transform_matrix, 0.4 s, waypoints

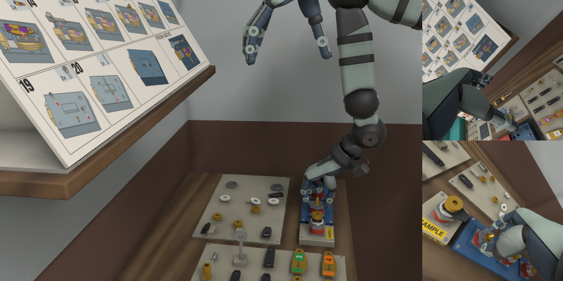R 392 -272 844, 0 1 -100, 94 -33 0, 13, tips 12 22 104, 13 59 105, 6 37 54, -8 34 49. L 487 21 1233, 0 0 -100, -100 0 0, 81, tips 13 10 103, 18 -89 104, 3 -89 105, -11 -90 102. Base. Camera 536 585 1320, 10 -93 -34, -99 -9 -6
right matrix: 0.328 0.945 -0.002 0.392 0.945 -0.328 0.006 -0.272 0.005 -0.004 -1.000 0.844; gripper: 0.013; thumb: 0.012 0.022 0.104; index: 0.013 0.059 0.105; middle: 0.006 0.037 0.054; ring: -0.008 0.034 0.049
left matrix: 0.000 -1.000 -0.002 0.487 -1.000 0.000 0.003 0.021 -0.003 0.002 -1.000 1.233; gripper: 0.081; thumb: 0.013 0.010 0.103; index: 0.018 -0.089 0.104; middle: 0.003 -0.089 0.105; ring: -0.011 -0.090 0.102
base: 0.000 0.000 0.000

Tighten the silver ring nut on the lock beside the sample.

right matrix: 0.725 0.688 -0.002 0.392 0.688 -0.725 0.007 -0.271 0.003 -0.006 -1.000 0.843; gripper: 0.000; thumb: 0.015 0.037 0.100; index: 0.015 0.042 0.100; middle: 0.006 0.038 0.053; ring: -0.008 0.035 0.048
left matrix: 0.000 -1.000 -0.003 0.487 -1.000 0.000 0.002 0.021 -0.002 0.003 -1.000 1.233
